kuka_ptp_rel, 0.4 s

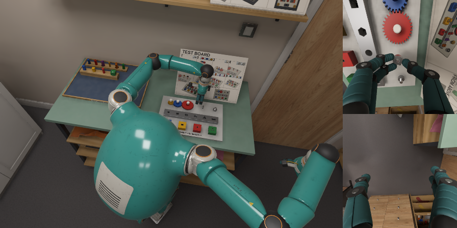R joints 104 141 -69 109 115 -99 -30, 272 -555 1013, 0 0 -100, 89 46 0, 126, tips 0 -75 146, 12 74 147, -12 74 147. L joints 116 41 -70 92 -87 95 99, 506 8 889, 1 1 -100, 93 37 2, 13, tips 0 13 145, 12 -20 146, -12 -14 146. Torso joints 371. Base. Camera -279 -306 1824, 50 33 -80, 60 -80 5

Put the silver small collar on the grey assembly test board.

L: PTP_REL {A1 -0.44, A2 -5.10, A3 -1.57, A4 -6.59, A5 -2.19, A6 -1.74, A7 -1.97}
L: GRIP(0.0)
